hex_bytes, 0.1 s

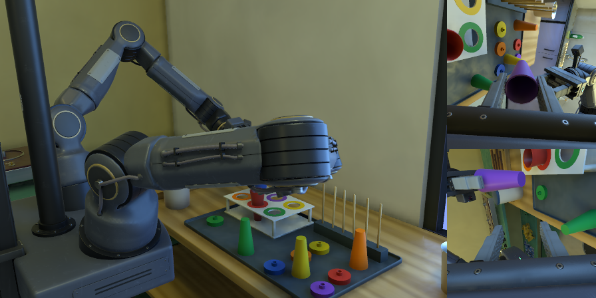R 74 384 1046, -52 46 72, 27 89 -37, 53. L 64 376 1172, 52 48 -71, 28 -88 -39, 42. Base. Camera 1380, -1 28 96, 100 4 0

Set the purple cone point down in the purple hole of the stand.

7E482282D7168047FD85B8647D88038F1803809A7E800800800
